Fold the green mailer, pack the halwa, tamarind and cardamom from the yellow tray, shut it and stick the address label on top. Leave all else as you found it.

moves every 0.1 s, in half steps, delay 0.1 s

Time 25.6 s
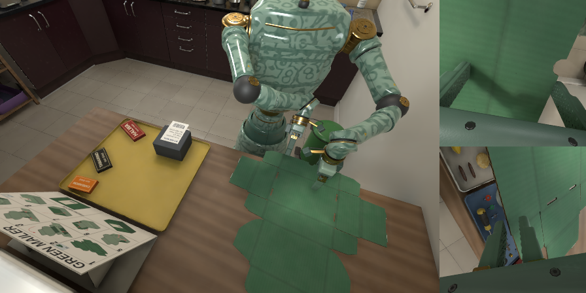C551 R574673381472575440468433432018e523605397 L597676357503600506542493591103e656620396

R491508480
R494506485
L500508503505502497497
hold
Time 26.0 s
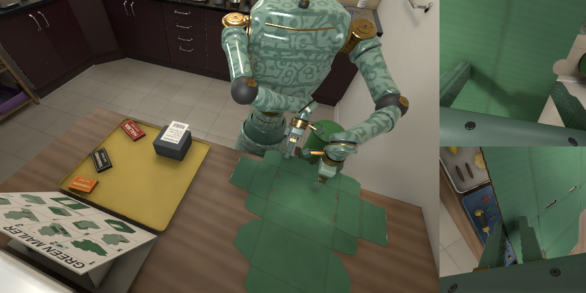C551 R572674378472575440468434432018e521606398 L597676357504600509542490590103e654619395

hold
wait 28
R498480496 L500510503507500498503
R496462492
R491456480
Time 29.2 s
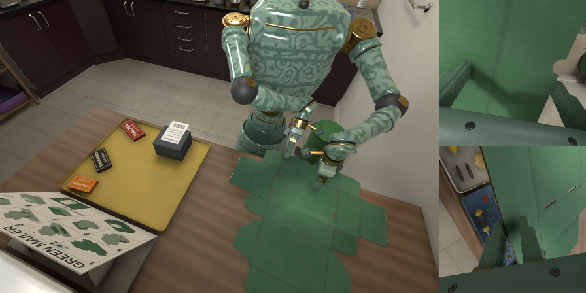C551 R572673378472575440468434432018e521605397 L597676357504600509542490590104e653618395

R486464466501500498500 L503510503
R481476457511500496500
R481488454516500493500
R485496467513500493500
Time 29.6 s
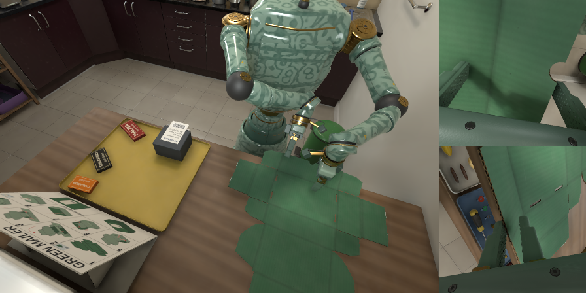C551 R570666373473577443468437430018e515601396 L597676357504600509542490590107e653618394

hold
hold
hold
R497500500489492504482
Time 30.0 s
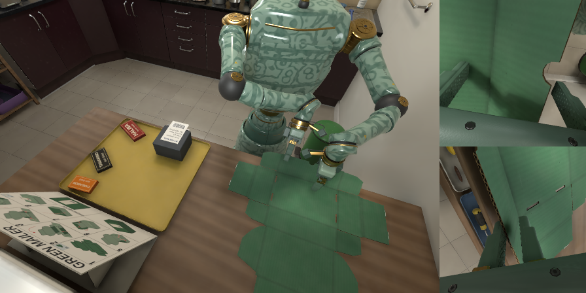C551 R568666369476582448466442426018e510601396 L597676357504600509542490590107e653618394

R493500505482486506500
R493500505486488504500
L506510505505500497500
hold
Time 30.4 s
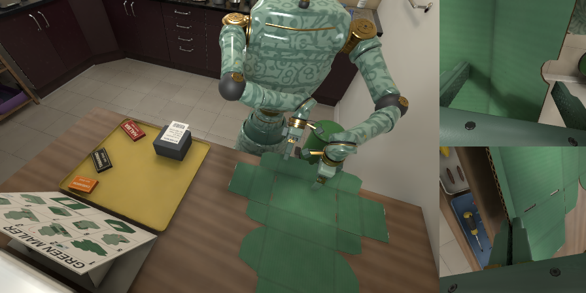C551 R567666370477576439473435429003e510601396 L597676357504600509542490590106e653618395

L506510502
hold
hold
L508486499475490516497e553520527
R497498500504502498500 L509462495444482535500
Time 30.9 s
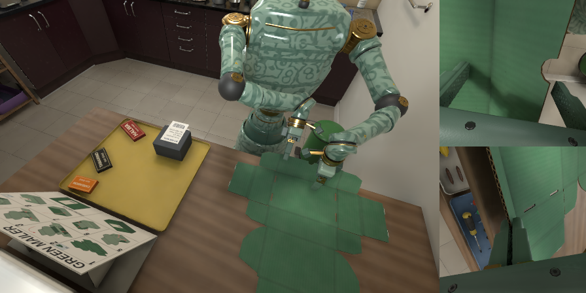C551 R567666370478576439474435429002e510601396 L597676357504600509543490590106e653619395

R498494496521502493500 L509452489427488546497
R496490489536502488500 L504464488429498543497
R493494489530500488500 L500480490453502526497
L499490494480502509497
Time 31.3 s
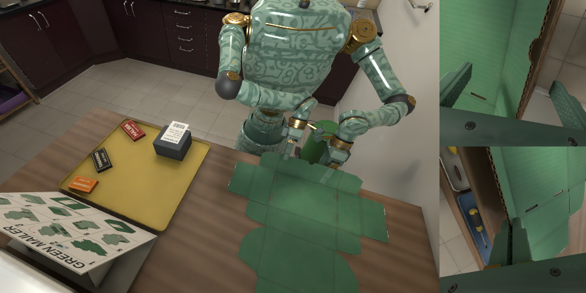C551 R567665368481584449471445421003e506600396 L598669355477591465532541586100e674627409

L498496499496502502497
L502498501500500500497
L502498501500500500497
L499500502500500500497
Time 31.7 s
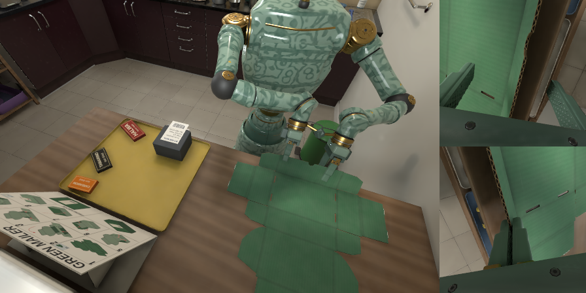C551 R566664368483586453470450419003e504600397 L598668355473587458530549582094e676628412

R500500503 L499500502500500500497
R502500504 L500500500500500500497
L500498500500500500497
L500498500500500500497
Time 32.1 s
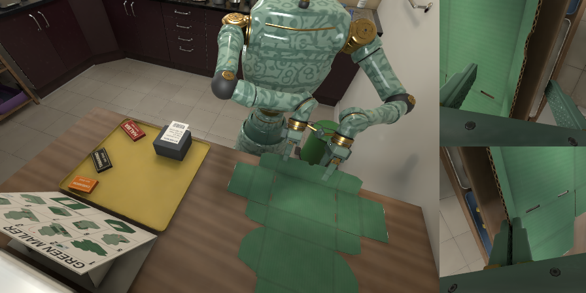C551 R566664368482586453470450419003e504600397 L598668355473587458530549582088e676628412

L499498502500500500497
L499500502500500500497
L499500502500500500497
L502500501500500500497
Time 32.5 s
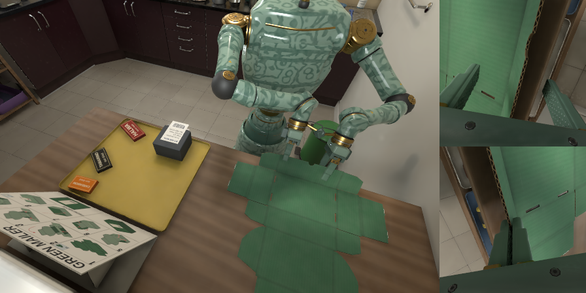C551 R566664368482586453470450419003e505600397 L598668355473587458530549582082e676628412

L502500501500500500497
L500498500500500500497
L500498500500500500497
L500498500500500500497
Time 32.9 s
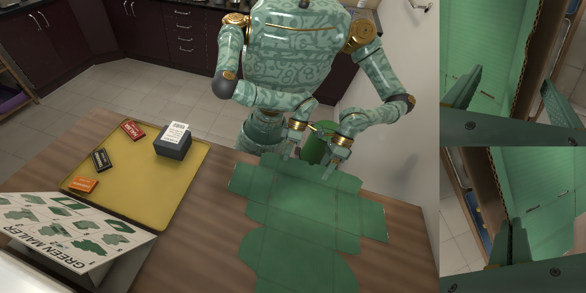C551 R566664368482586453470450419003e505600397 L598668355473587458530549582076e676628412

L499500502500500500497
L499500502500500500497
L500500500500500500497
L502500501500500500497
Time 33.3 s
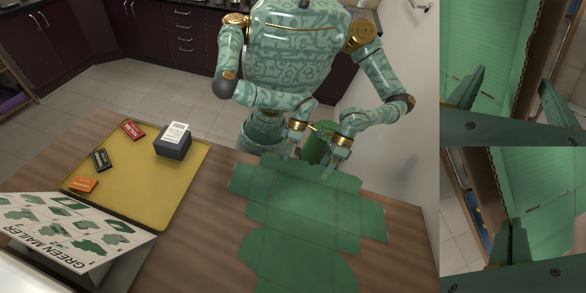C551 R566664368482586453470450419003e505600397 L598668355473587458530549582070e676628412

L502498501500500500497
L499498502500500500497
L500498500500500500497
L500500500500500500497
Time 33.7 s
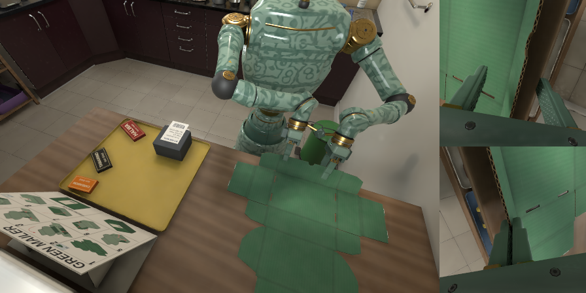C551 R566664368482586453470450419003e505600397 L598668355473587458530549582064e676628412

L500500500500500500497
L499500502500500500497
L499498502500500500497
L499498502500500500497
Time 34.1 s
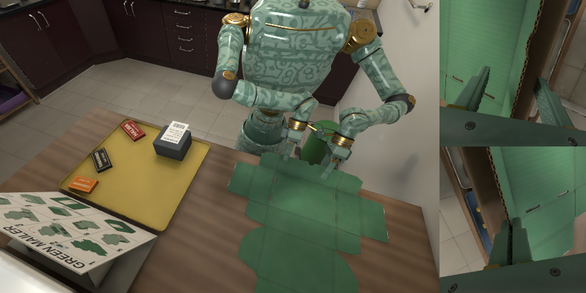C551 R566664368482586453470450419003e505600397 L598668355473587458530549582058e676628412

L500498500500500500497
L502500501500500500497
L502500501500500500497
L499500502500500500497
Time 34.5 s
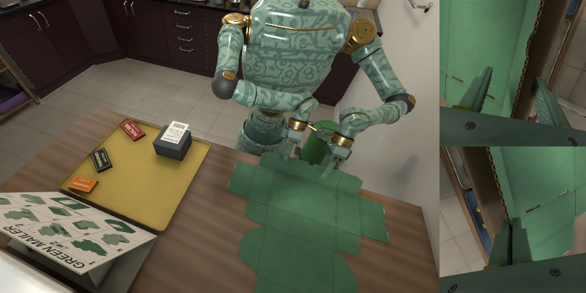C551 R566664368482586453470450419003e505600397 L598668355473587458530549582052e676628412

L500498500500500500497
L500498500500500500497
L500498500500500500497
L499500502500500500497
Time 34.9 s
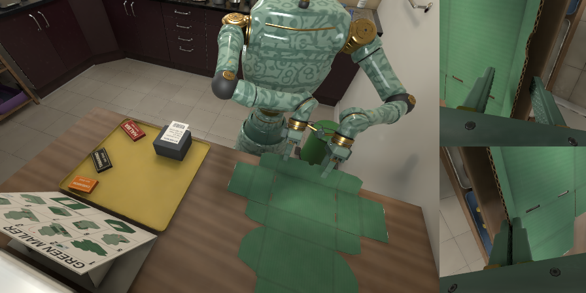C551 R566664368482586453470450419003e505600397 L598668355473587458530549582046e676628412

L499500502500500500497
L499500502500500500497
L500498500500500500497
L502498501500500500497
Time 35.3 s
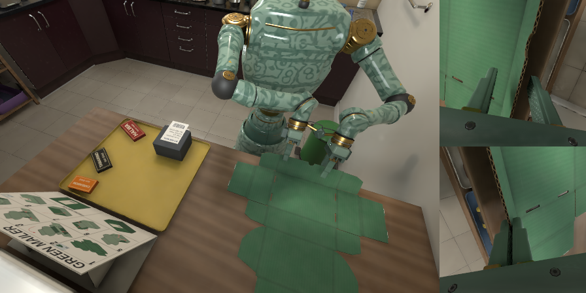C551 R566664368482586453470450419003e505600397 L598668355473587458530549582040e676628411

L502498501500500500497
L500500500500500500497
L500500500498500499497
L499498502498500499497
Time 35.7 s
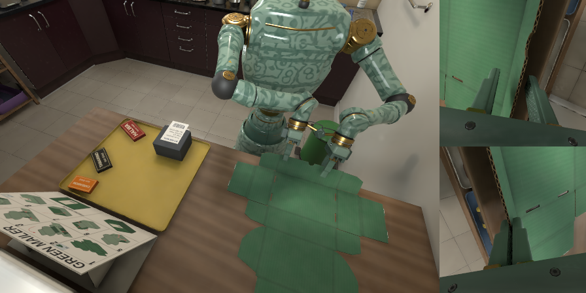C551 R566664368482586453470450419003e505600397 L598668355473587459530549582034e676628412

L499498502500500500497
L500498500500500500497
L500500500500500500497
L500500503500500500497
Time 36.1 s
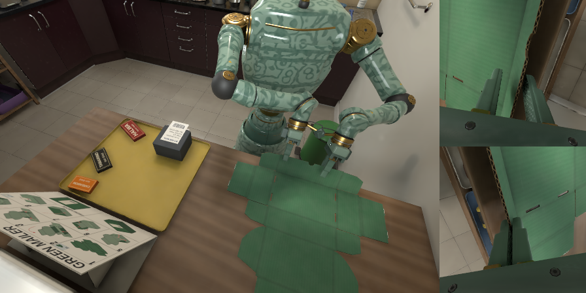C551 R566664368482586453470450419003e505600397 L598668355473587458531549582028e676628411

L500500503500500500497
L500498500500500500497
L500498500500500500497
L500498500500500500497
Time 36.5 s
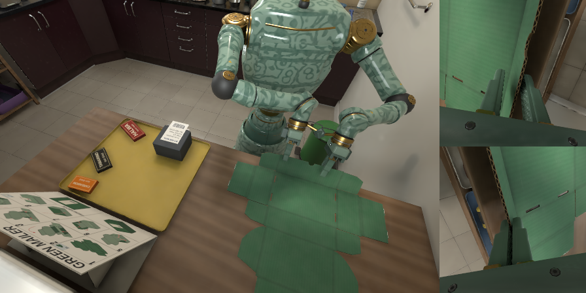C551 R566664368482586453470450419003e505600397 L598668355473587458531549582022e676628411

L500500500500500500497
L500500500500500500497
L499500502499500502497
L500498503500500500497
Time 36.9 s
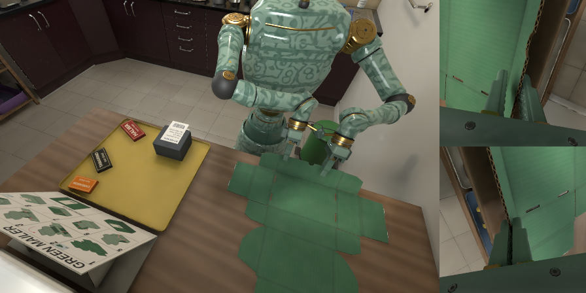C551 R566664368482586453470450419003e505600397 L598668355473587458531549582016e676628411

L502498501500500500497
L500498500500500500497
L500500500500500500497
hold
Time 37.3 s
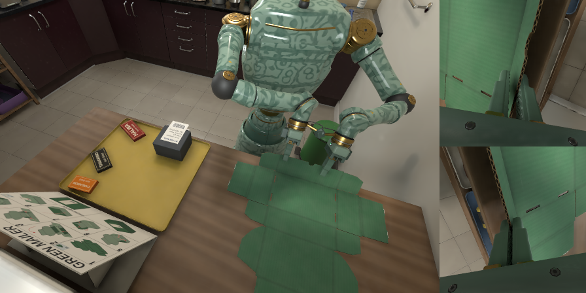C551 R566664368482586453470450419003e505600397 L598668355473587458530549582010e677628412

L499498502500500500497
hold
hold
R502494507501500498540
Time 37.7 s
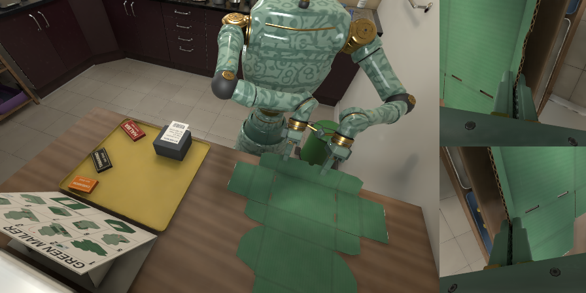C551 R566664368483587453469450419002e504600397 L598668355473587458531549581003e677628412

R503484512501500498540
R504454527504504495540 L500500497504500498500
R503430538508510491522 L498500499507500498500
R490432535515520481500 L500498500507500498500
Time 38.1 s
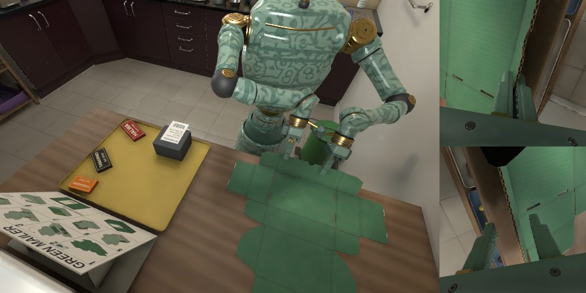C551 R567660371483588455468452419047e504597396 L598668355473587459531549582003e676628411

R476448530521532473500e445472507
R466458524525538469500
R468462521524536470500 L499502502
R482474513515522481500
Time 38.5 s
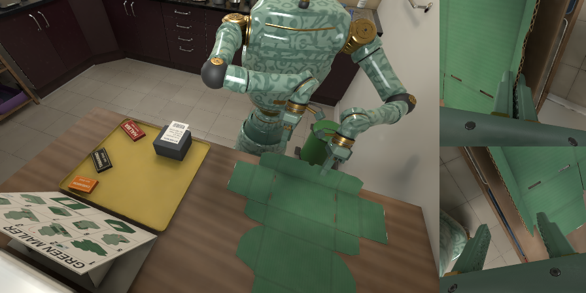C551 R563648377492595469445470422060e495590397 L598668354473588461531547583003e676627410

hold
R499498502
hold
hold
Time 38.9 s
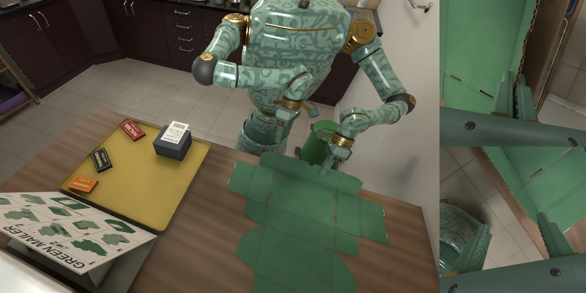C551 R561645379497597476436480426060e489588399 L598668355473588460531547583003e676627410

hold
L500500500
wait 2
R500500500 L502500501
L503500503 B502499500
L505500507 B503498500
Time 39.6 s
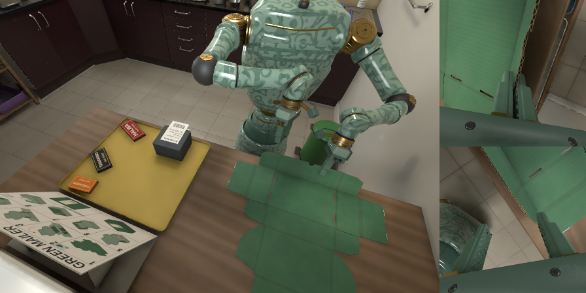C551 R560645379497597476436480426060e489588399 L598668354473588461531547583003e676627410

L507502508 B504497500
L510502513 B506496500
L512500514 B507495500
L513500516 B508494500
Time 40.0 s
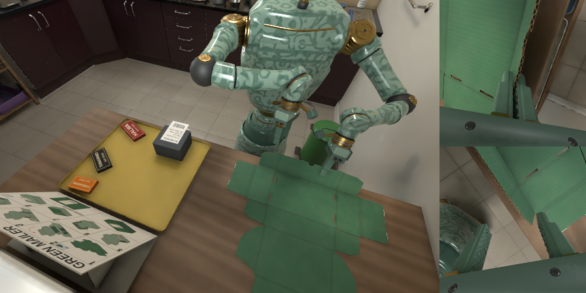C551 R559645377497597476436479426060e488588397 L598668354473588460531547583003e676627410

L513500518 B510493500
L515500523 B511492500
L517502524 B512492501
L518502525 B513491501
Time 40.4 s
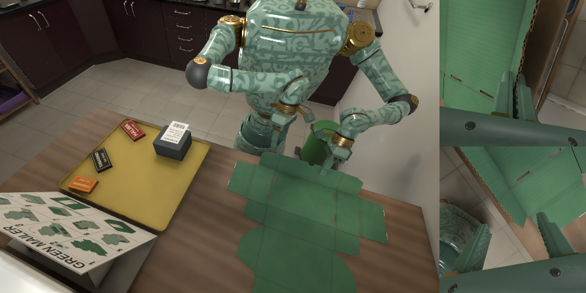C551 R555645373497597476436480426060e485588394 L598668354473588460531547583003e677626409

L520500523 B513491500
L520500523 B513490500
L519500528 B514490500
L520502529 B514490500
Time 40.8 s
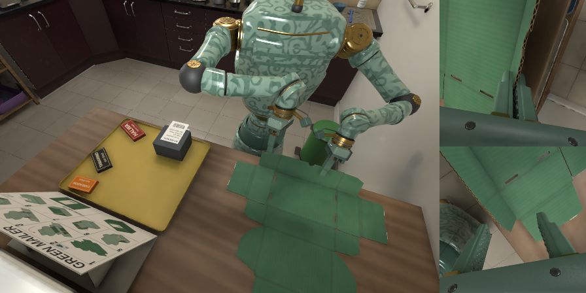C551 R551645367497597476436480426060e481588388 L598668354473588460531547583003e677625408

L520502526 B514490500
L520502526 B514490500
L518500525 B513491500
L518500522 B512491500
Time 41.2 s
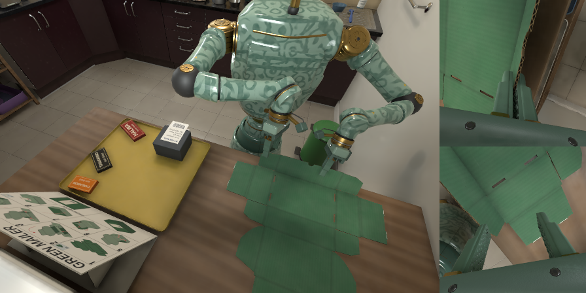C551 R547645362497597476436480426060e476588383 L597668354473588460531547583003e678623407

L518500522 B512492500
L515500523 B511492500
L515502520 B510493500
L512500517 B509494501
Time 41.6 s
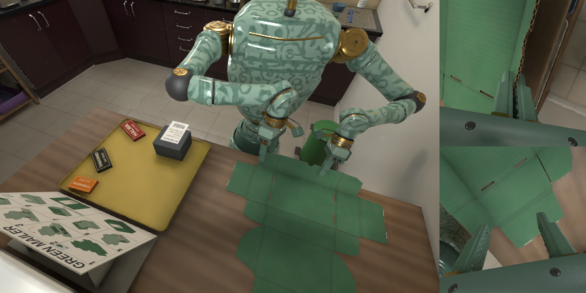C551 R543645357497597476436480426060e472588378 L597668354473588461531547583003e678621406

L512500514 B508495500
L510500510 B506496500
L507500508 B505497500
L505500507 B503497500
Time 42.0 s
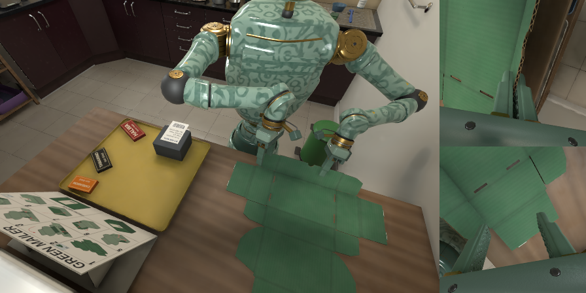C551 R541645355497597476436480426060e470588375 L597668354473588461531546583003e678620406

hold
L500500503
hold
hold
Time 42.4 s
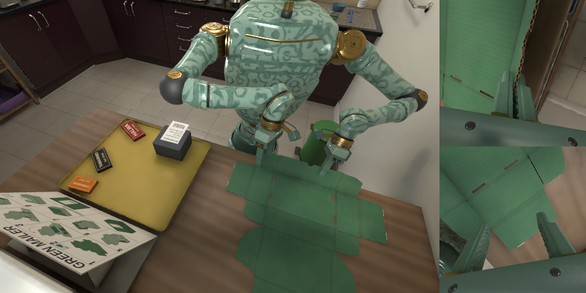C551 R540645354497597476436480426060e469588374 L597668354473588461531547583003e678619406

hold
R498502506501502498500 L494500498504498498500
R488510531502510494500 L469498488526490493500
R472522557506518489500 L438496476551484487500
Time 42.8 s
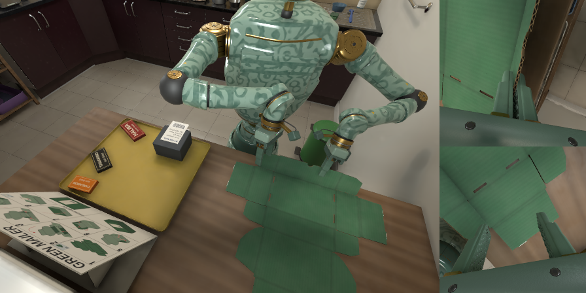C551 R540646355497597476435480427060e469588374 L596668354475589462530544584003e677619405

R461530568510526485500 L416496471565482483500
R454530563513532484500 L417496472566482481500
R443526539513546484500 L433500475564484484500
R430524513515558484500 L448502476560486489500
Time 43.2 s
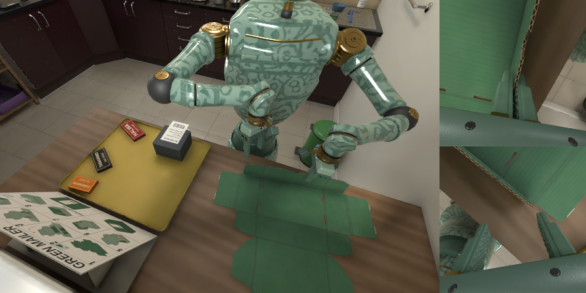C551 R532651368503598482420492441060e459591379 L581667348489599502521501598003e655620381

R420524495517566485500 L455504477556488491500
R418524488516568487500 L459506477552490493500
R419522486516566487500 L462506477549490493500
R425520488514562488500 L465506480541492494500
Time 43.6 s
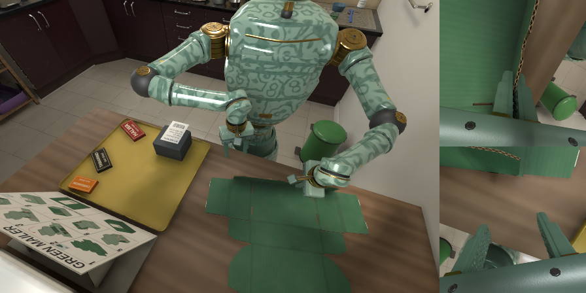C551 R515657366507599491401506484060e443594390 L572668343494592540511461591003e634614368

R453524488511540493500 L477502494506494499500
R486528489 L494498511468496502500
R506530489500502500500 L507496521443498503500
R507534488 L507496523432500505500
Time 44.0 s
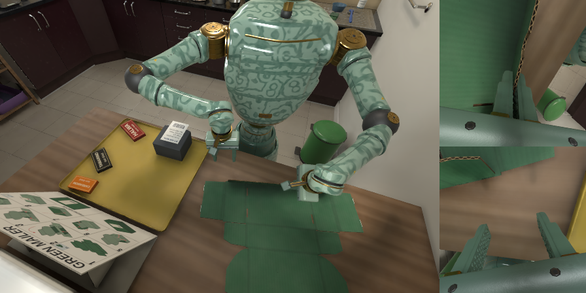C551 R507662364510599495401511508060e436596397 L568668342493593536508464593003e626613367

R503538471500500497500 L504496521439500505500
R504538444498498493500 L502498514465500505500
R507530421499498489500 L501498506488500503500
R516518410498500486500 L500500503
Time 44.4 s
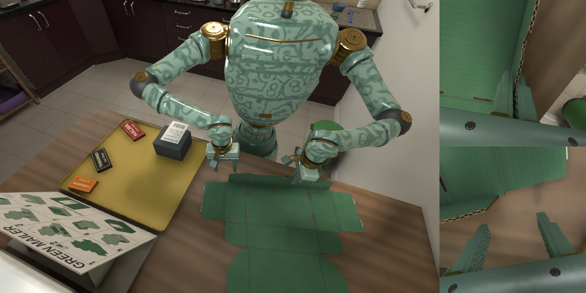C551 R508670355513599495401514508060e438601396 L568667346490599502509499600003e641616372

R533506414499500489500
R559500429501500493500
R580498451504500498500
R589496479506500502500
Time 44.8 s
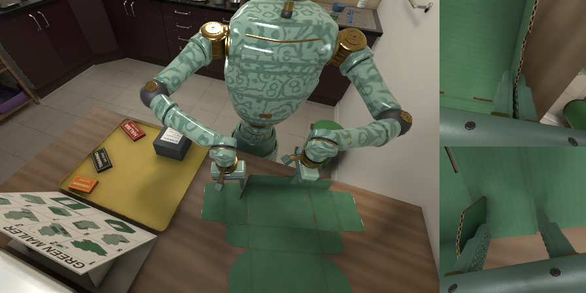C551 R517672340520598496402521508060e448605388 L569667346490599501508499600003e641616372

R585496506503500505500
R570496531501500508500
R546496535500500510500 L499498502
R521496522 Le497508503
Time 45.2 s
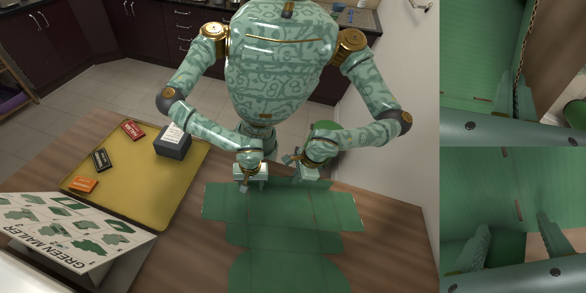C551 R533671342516599499402516509060e462605380 L569667346490599502508499600003e642616372

R490498497 L500498500500500500500
R450496470 L497500500
R424494441498500496500 L499500502493500499500
R426494423496500492500 L501502506482500501500
